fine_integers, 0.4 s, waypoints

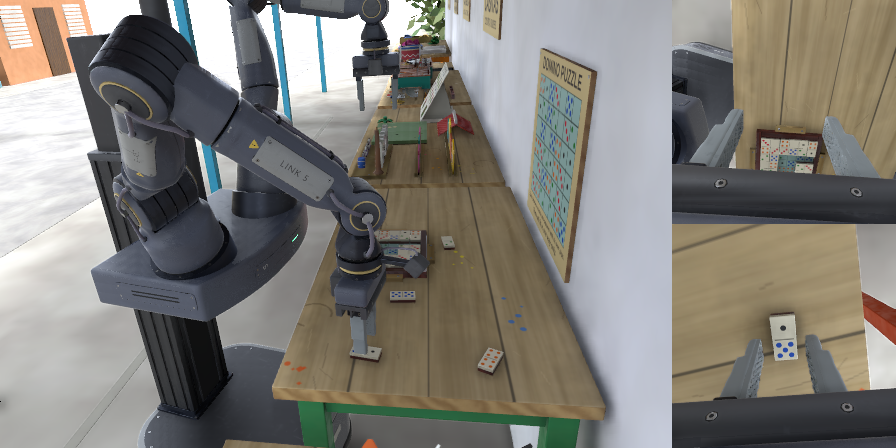R 440 -235 38, -1 0 -100, 2 -100 0, 37. L 297 359 282, 0 0 -100, 98 20 0, 70. Base. Camera 660 -826 518, -36 84 -41, 93 36 -8
43994,-23481,3828,-31368,-360,98,3726,29671,35865,28176,19881,24321,51,7026,0,0,0

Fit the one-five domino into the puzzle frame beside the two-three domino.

44012,-23500,1935,-31374,-372,131,26,29677,35872,28174,19881,24322,47,7026,-6,-19,-1
